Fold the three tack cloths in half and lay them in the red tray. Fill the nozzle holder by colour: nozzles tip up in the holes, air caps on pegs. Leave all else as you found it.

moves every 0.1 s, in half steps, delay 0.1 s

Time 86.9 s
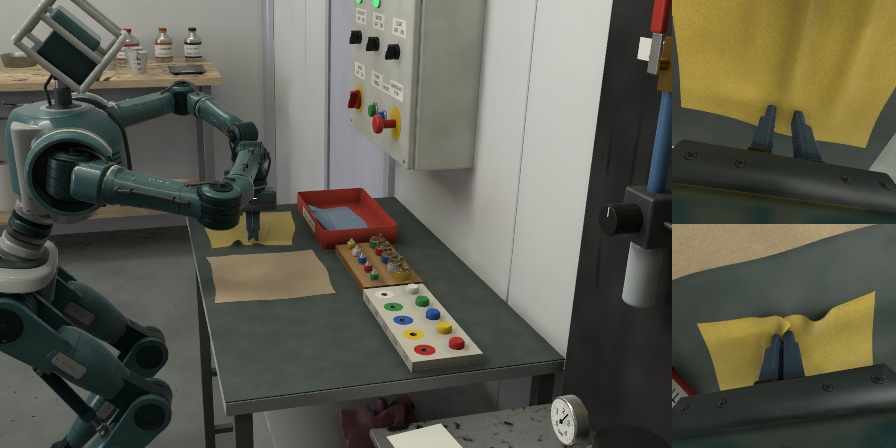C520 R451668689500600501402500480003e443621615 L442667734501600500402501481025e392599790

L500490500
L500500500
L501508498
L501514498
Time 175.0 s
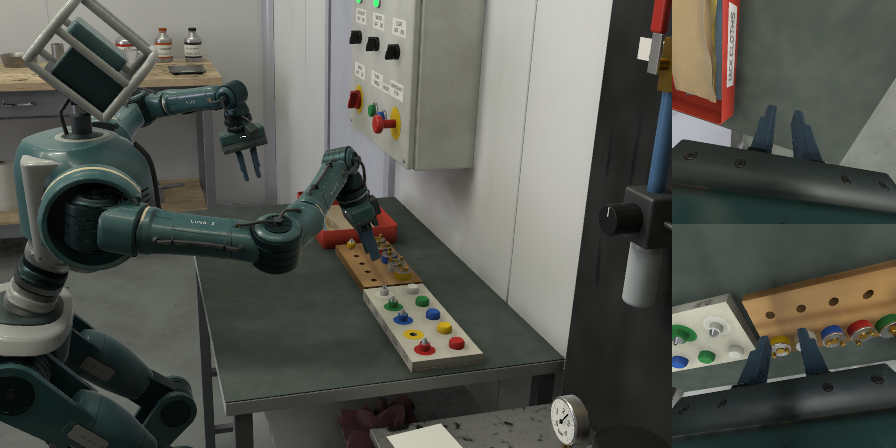C520 R521651629533594508475501597034e475617557 L449636715520598506405521476020e372598744

R480500586
R480500586
R480500584e482482576
R479502581
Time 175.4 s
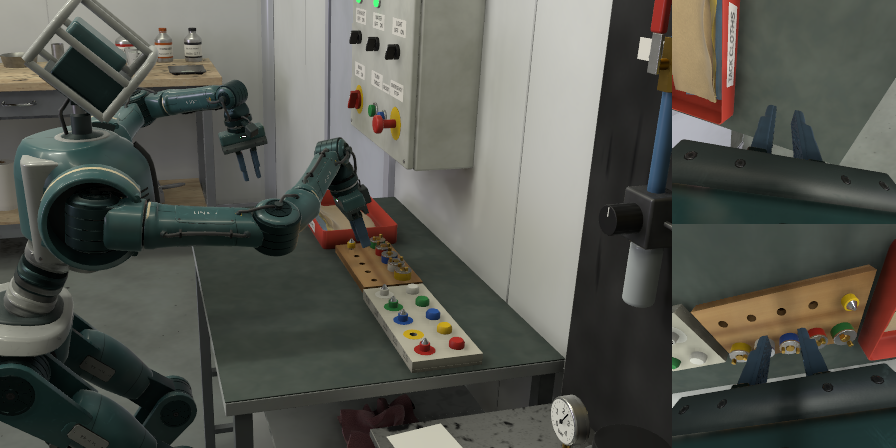C520 R517651647533594508475501597034e473616574 L449636715520598506405521476020e372598744

R480504577
R482512568
R490522547
R494534530
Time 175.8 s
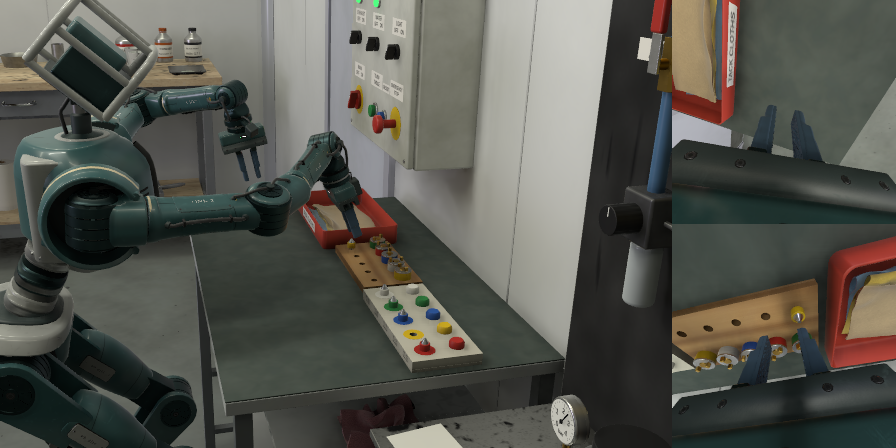C520 R512652664533594508475501597034e468613590 L449637715520598506405521476020e372598744

R498538514
R499534504
R501526498
R501520498
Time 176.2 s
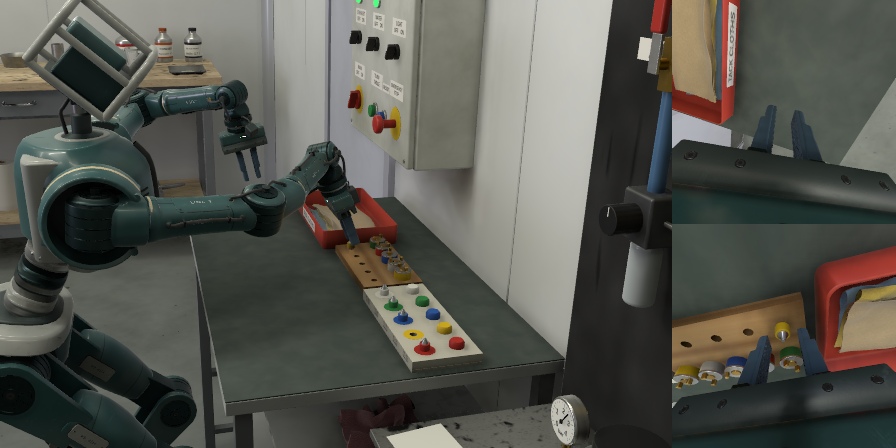C520 R512659668533594508475501597034e466616594 L449636715520598506405521476020e372598744

R500510500
hold
R500500500
hold
R500500500500500500497
R500500500500500500497
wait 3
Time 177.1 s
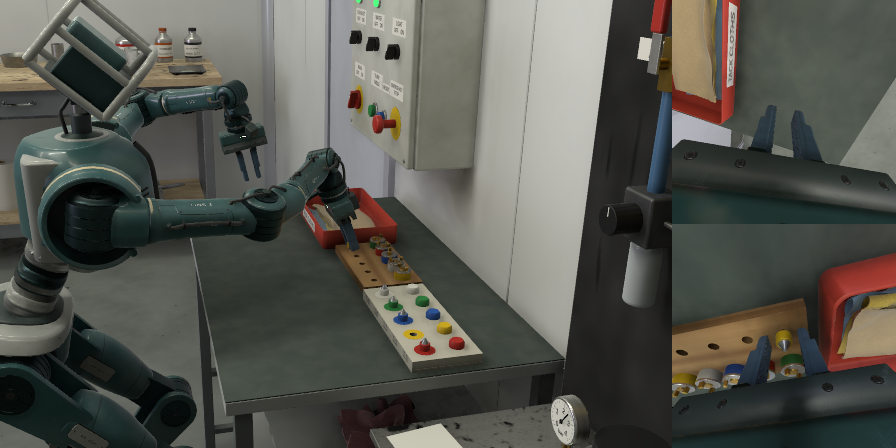C520 R512662668533594508475500597034e466618594 L449636715520598505405521476020e372598744

hold
R500500500500500500497
hold
R500500500500500500497
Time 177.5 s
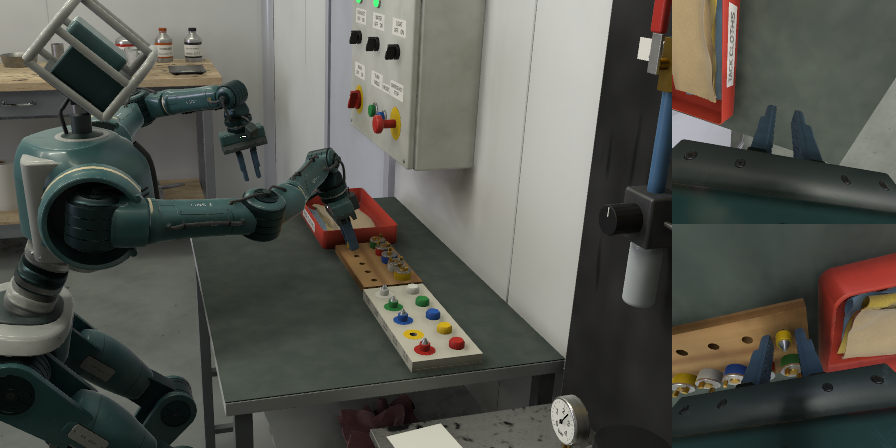C520 R512662668533594508475500597028e466618594 L449636715520598505405521476020e372598744

hold
R500500500500500500497
hold
R500500500500500500497
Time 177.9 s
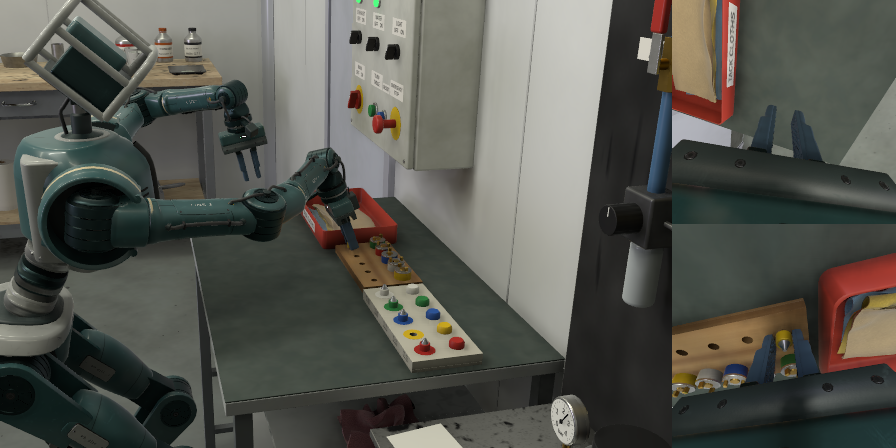C520 R512662668533594508475500597022e466618594 L449636715520598505405521476020e372598744

hold
R500500500500500500497
hold
R500500500500500500497
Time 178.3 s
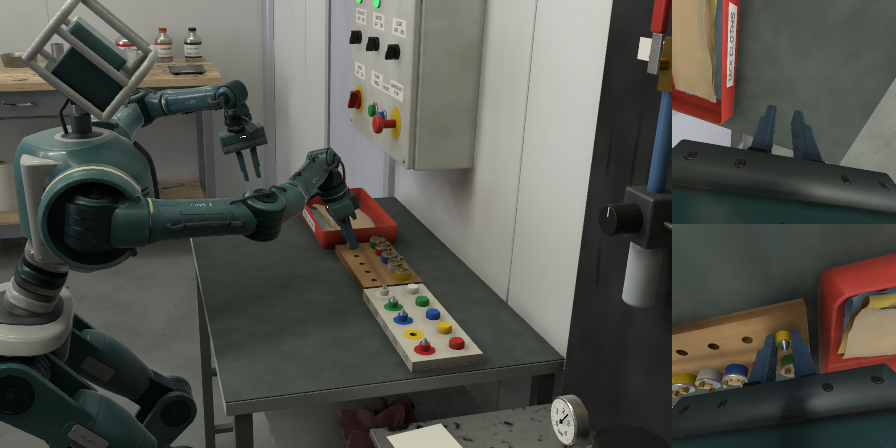C520 R512662668533594508475500597018e466618594 L449636715520598505405521476020e372598744

R500500500500500500497
R500500500500500500497
R500500500500500500497
R500500500500500500497
R500498500500500500497
R500492500500500500497
R500484500500500500497
R500474500500500500497
R500466500500500500497
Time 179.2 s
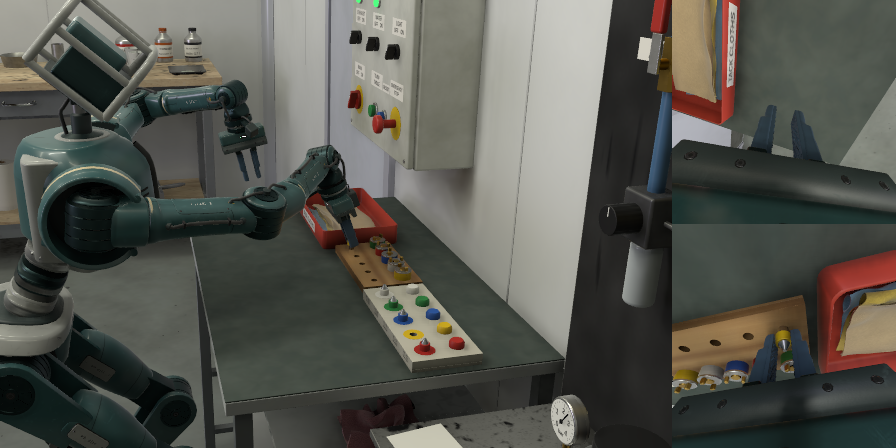C520 R512660668533594508475500597018e466617594 L449636715520598505405521476020e372598744

R502460492500500500497
R505460483500500500497
R510466461500500500497
R513476441500500500497e529492437
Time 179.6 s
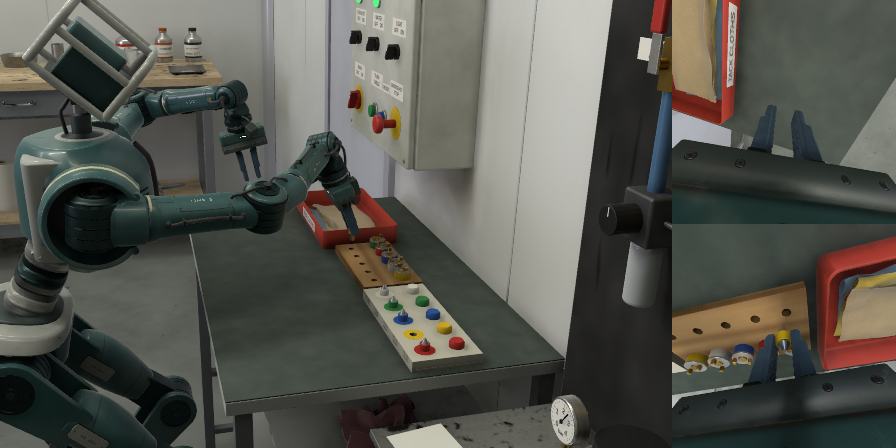C520 R512652665533594508475500597018e467614592 L449636715520598505405521476020e372598744

R517488426500500500497
R522496417500500500497
R523500413499500502497
R523500413499500502497
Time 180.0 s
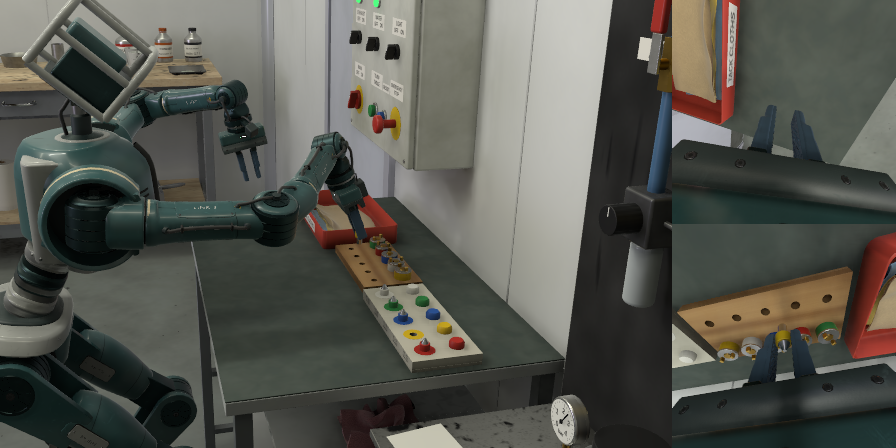C520 R516649649534594509475500597018e473614577 L449636715520598505405521476020e372598744

R521500412499500502497
R520500414500500500497
R520500414500500500497
R523500413499500502497e499500425
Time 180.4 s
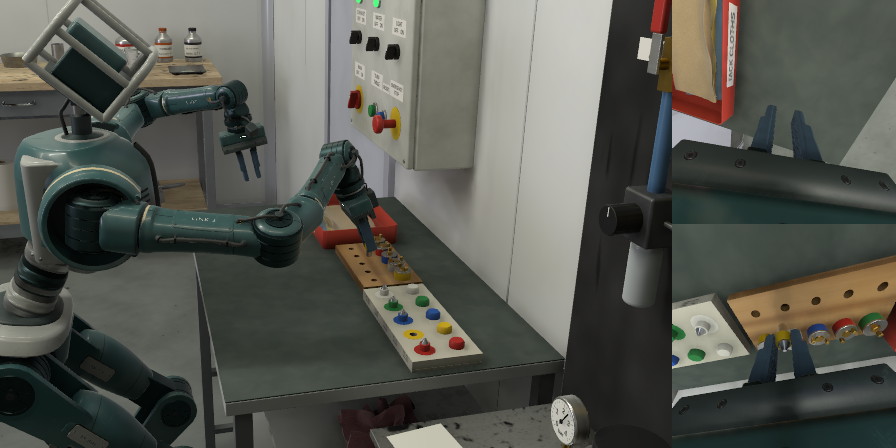C520 R521649630534594509475500597018e475617560 L449636715520598505405521476020e372598744

R523500413499500502497
R523500413500500500497
R521502412500500500497
R521500412500500500497
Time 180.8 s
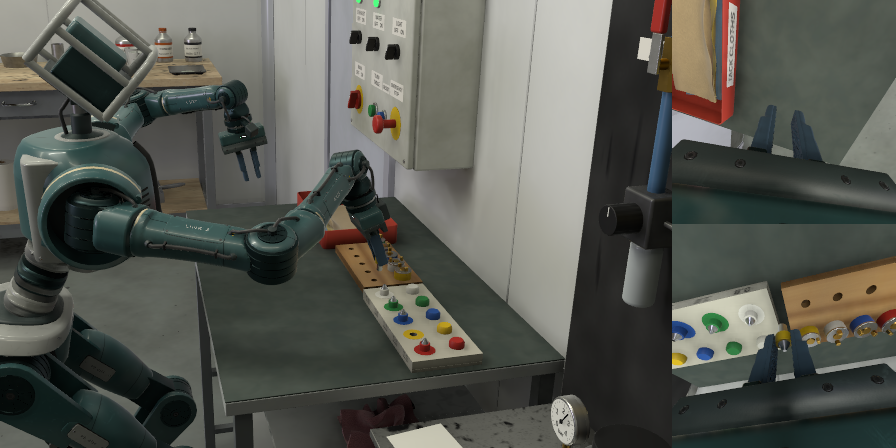C520 R526649612533594509475500597018e474617544 L449636715520598505405521476020e372598744

R521500412498500499497
R521500412498502499497
R520500414
R521500412499500502497e477496444
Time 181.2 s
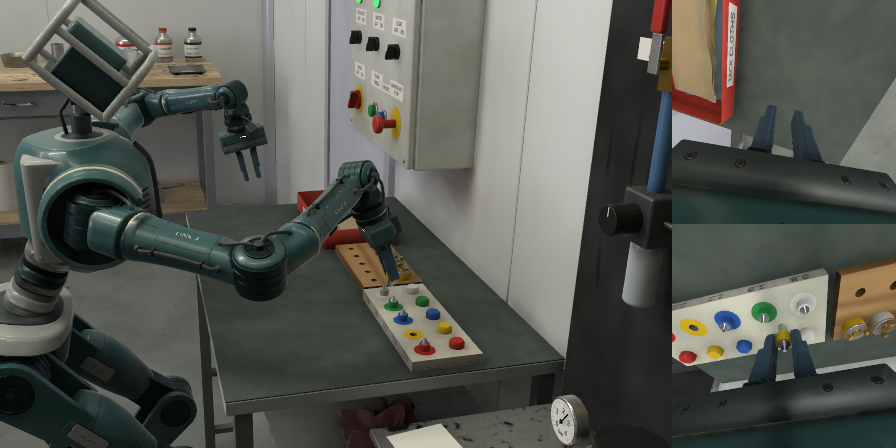C520 R530649593534594508475500597018e471618531 L449636715520598505405521476020e372598744

R521500412499500502497e477490446
R520500414500500500497
R518502422
R517504428500500500497
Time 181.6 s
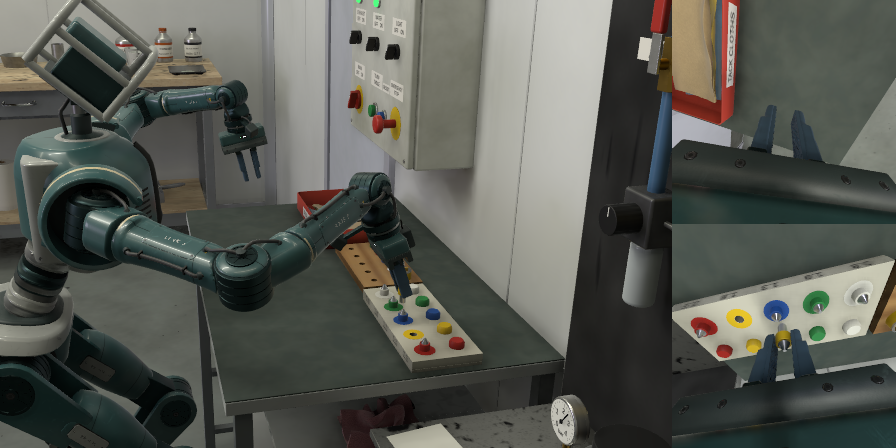C520 R535649574533594509475500597018e466617519 L449637715520598505405521476020e372598744

R514508438500500500497
R513514450500500500497
R509522467500500500497
R505528483500502500497
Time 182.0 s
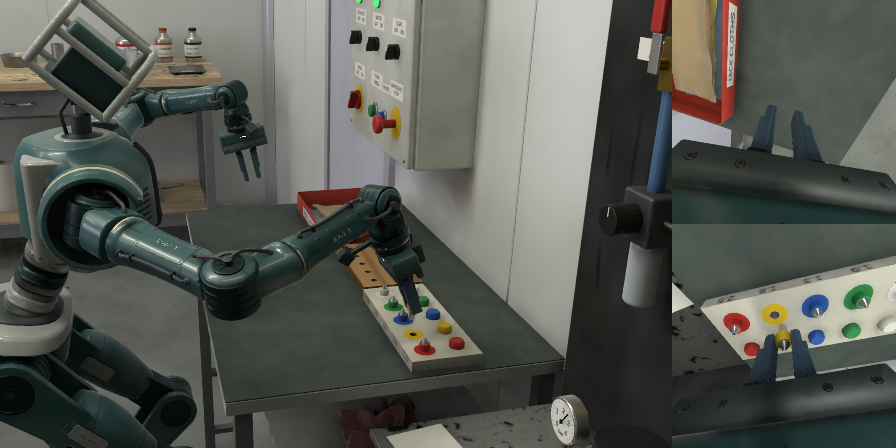C520 R537651562533594509475500597018e462618513 L449636715520598505405521476020e372598744

R502526494500500500497
R501520498
R500510500
hold
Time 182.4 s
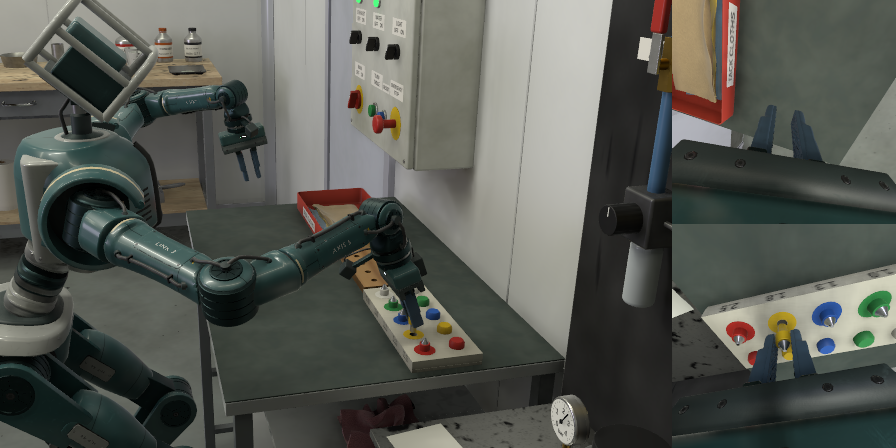C520 R538656561533594509475500597018e461620512 L449636715520598505405521476020e372598744

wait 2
R500502500500500500497
R498504499500500500497
R498506499500500500497
R500506500500500500497
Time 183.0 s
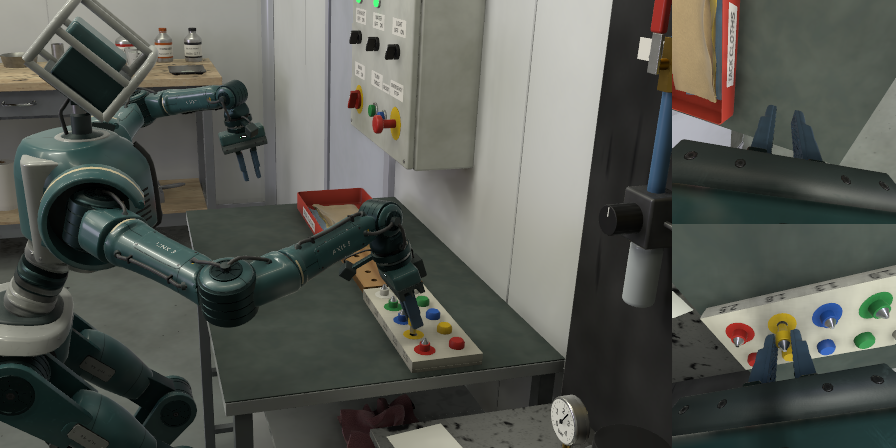C520 R538657561533594509475500597018e461620512 L449636715520598505405521476020e372598744

R500508500500500500497
R498510499500500500497
R498510499500500500497
R498512499
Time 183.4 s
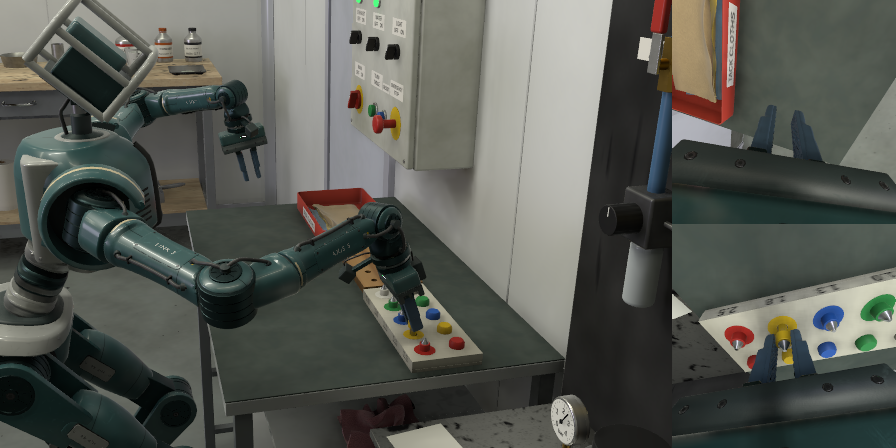C520 R538658561533594509475500597018e460621511 L449636715520598505405521476020e372598744

R498514499
R498508499
R498506499
R498506499499500502497
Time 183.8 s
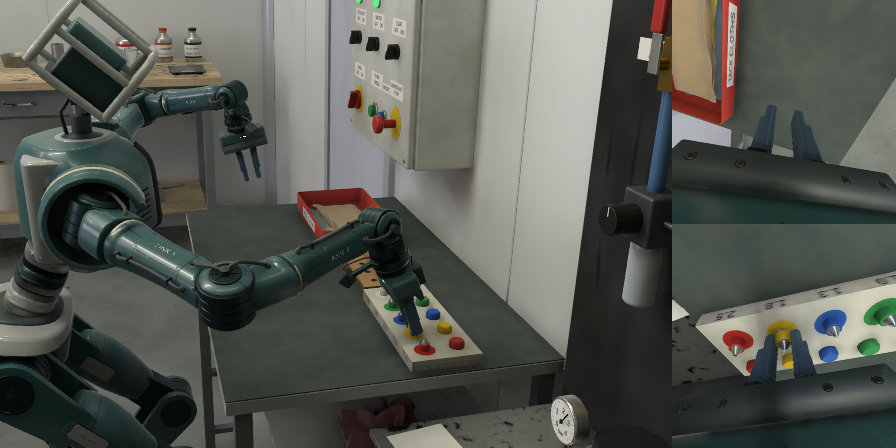C520 R538660561534594509475500597018e460621511 L449637715520598505405521476020e372598744

R498504499499500502497
R498502499499500502497
R498502499500500500497
R498502499500500500497
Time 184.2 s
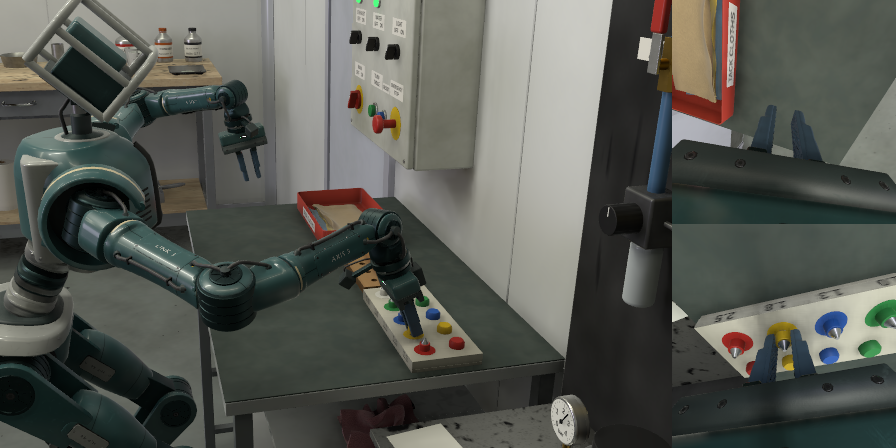C520 R538661561533594509475500597018e460622511 L449636715520598505405521476020e372598744

R498500499498500501497
R498500499498500501497
hold
R498500499500500500516
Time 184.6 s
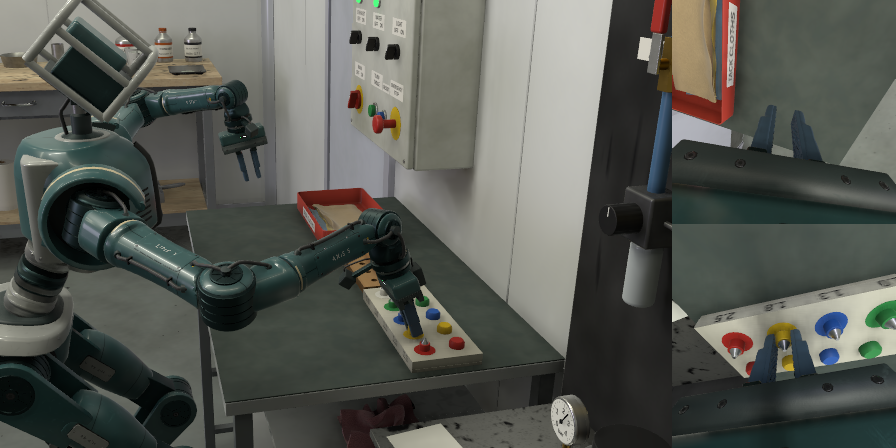C520 R538661561533594508475500597018e460622512 L449636715520598505405521476020e372598744

hold
hold
hold
hold
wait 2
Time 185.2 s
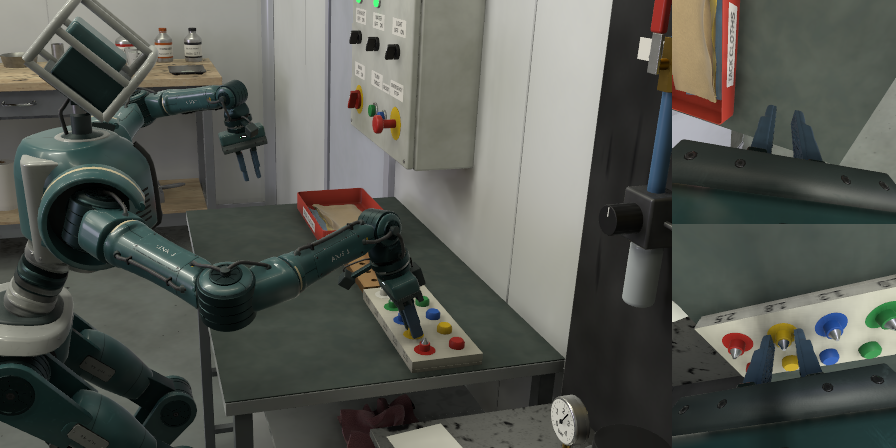C520 R538661561533594508475500597031e460622511 L449636715520598505405521476020e372598744

hold
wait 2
R500490500500500500512
R500480500
R500468500
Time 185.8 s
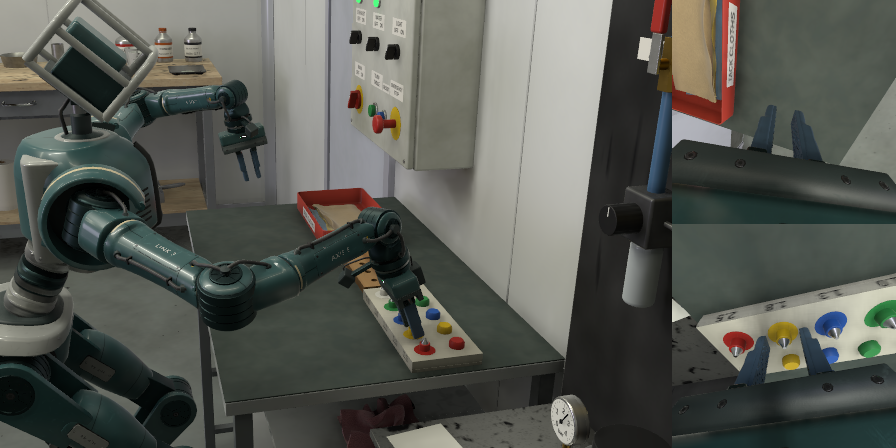C520 R538660561533594508475500597043e460621511 L449636715520598506405521476020e372598744

R501462504
R502464523502492499500
R502474546505480497500
R502484563505472495500e512494518
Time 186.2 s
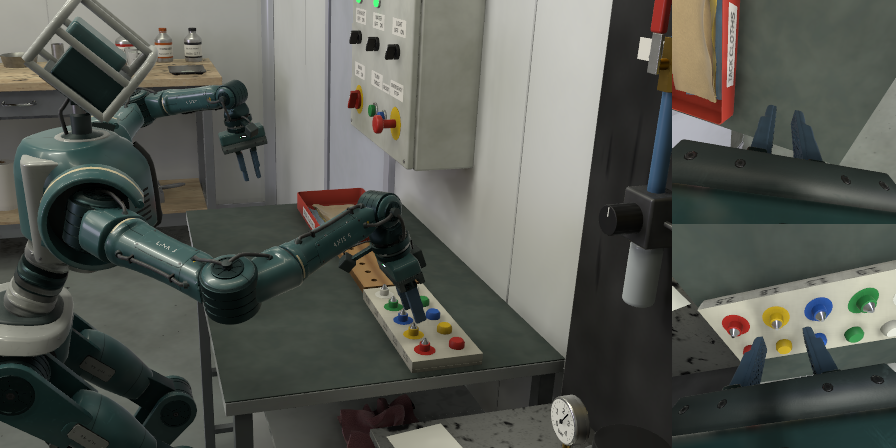C520 R538652564534594511471500596046e462619513 L449636715520598506405521476020e372598744

R502490571506470493500
R503492577506468493500
R503494577506468493500
R503496577508468494500
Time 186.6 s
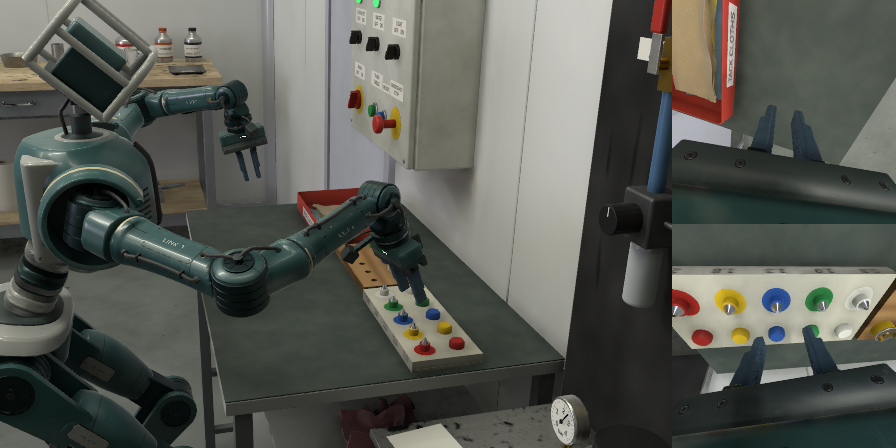C520 R538650579534591522450498586046e465619518 L449636715520598506405521476020e372598744

R501498577508468494500
R501500575506468493500
R501500575506468493500
R501502577506468493500
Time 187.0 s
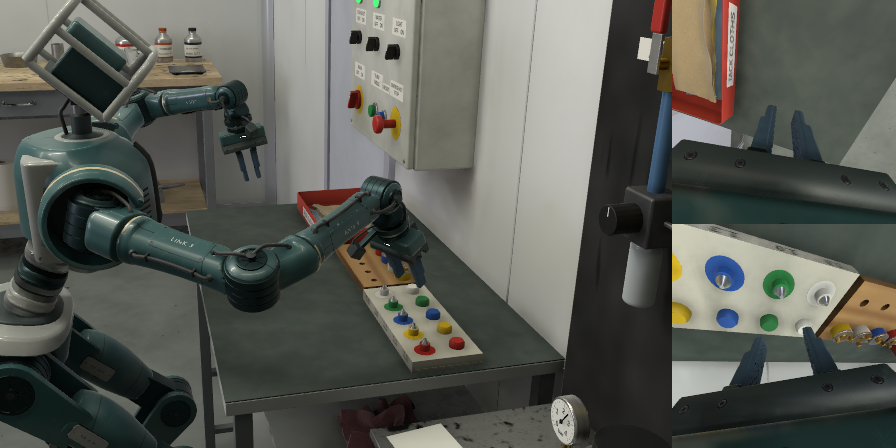C520 R539650596531589534431497572046e468621525 L449636715520598506405521476020e372598744

R501502577508468494500
R501504577508468494500e512504542
R500506572506468493500e513500545
R499506568506470493500
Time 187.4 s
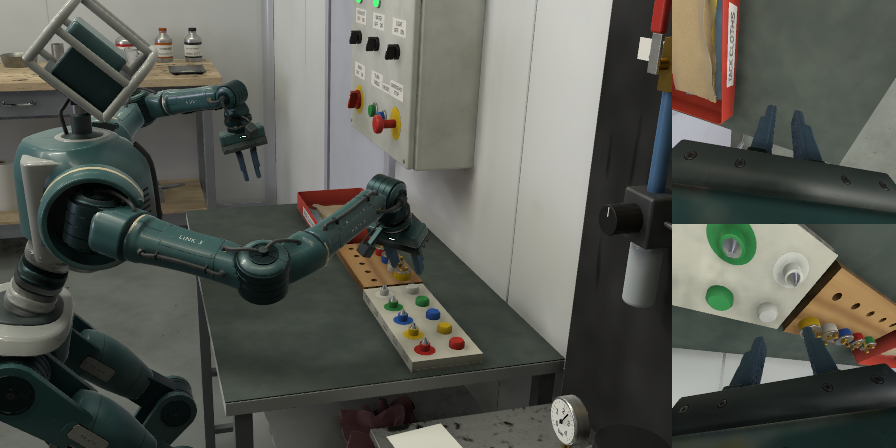C520 R539650612526585545415497553046e472622535 L449636715520598506405521476020e372598744

R499506560505474495500
R499508549503480495500
R500510539503484497500
R501508529503488497500
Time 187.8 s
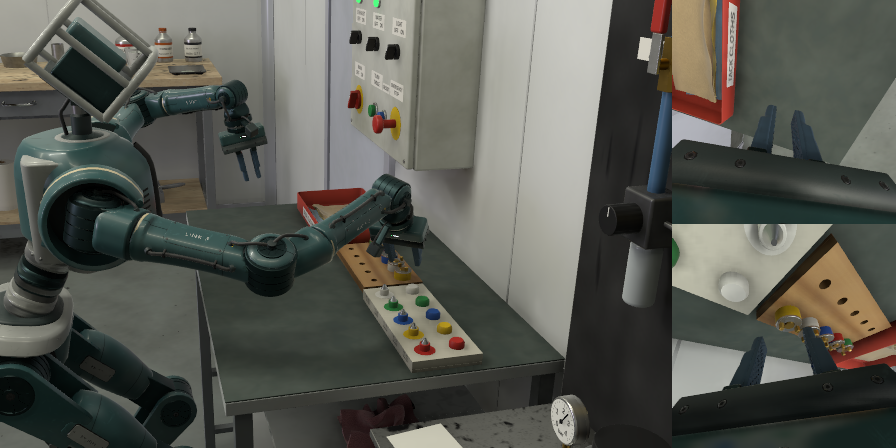C520 R538652624520583552407500537046e474623544 L449636715520598506405521476020e372598744

R501506521502492499500
R501502513502496499500
hold
R500500500
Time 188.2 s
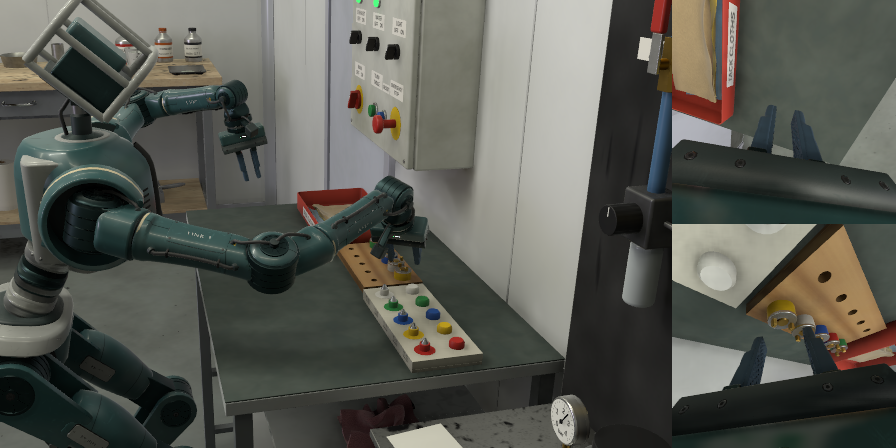C520 R539653628518582555405500532046e474623548 L449636715520598505405521476020e372598744

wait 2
R498506499
R498512501
R498520501
R499524502
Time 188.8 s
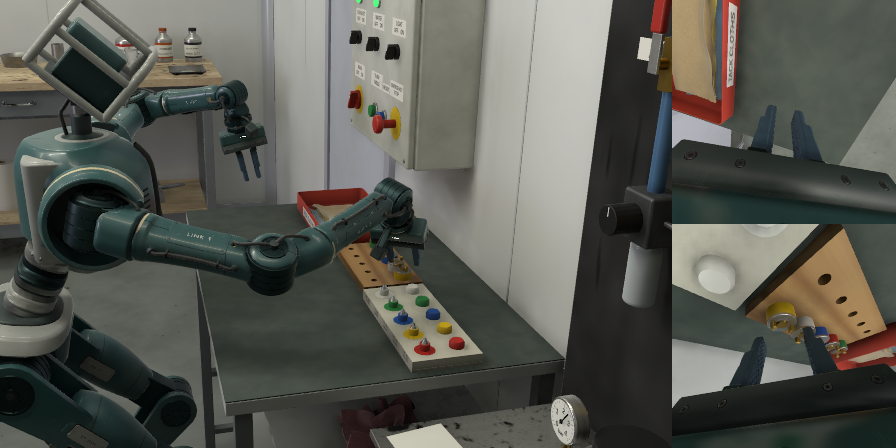C520 R538654628519582555405500532046e474624548 L449636715520598505405521476020e372598744

R500526500
R500526500
R500522500
R500516500
